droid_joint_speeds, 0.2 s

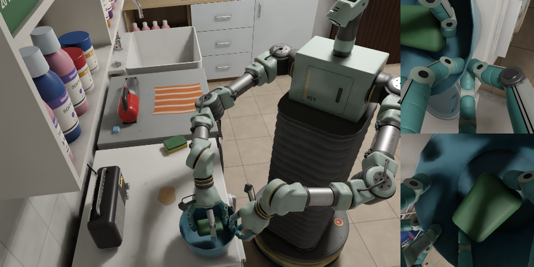R joints 77 20 -72 61 -125 81 -36, 700 -82 84, 30 36 -88, -57 -68 -47, 91, tips 0 -53 147, 48 24 146, -48 23 146. L joints 74 12 -67 63 -129 89 -169, 651 -10 81, 17 -42 -89, -97 9 -23, 1, tips 0 7 147, 9 -6 147, -7 -3 146. Torso joints 374. Camera 1115 270 976, -56 -50 -66, -63 78 -5

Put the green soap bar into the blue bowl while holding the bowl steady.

[-0.17, -0.06, 0.08, -0.12, -0.08, -0.11, -0.07, 0.46, 0.000, 0.000, 0.000, 0.000, 0.000, 0.000, 0.000, 0.000, 0.000, 0.00, 0.00, 0.00, 0.00, 0.00, 0.00, 0.00, 1.00, 0.000, 0.000, 0.000, 0.000, 0.000, 0.000, 0.000, 0.000, 0.000, 0.000]
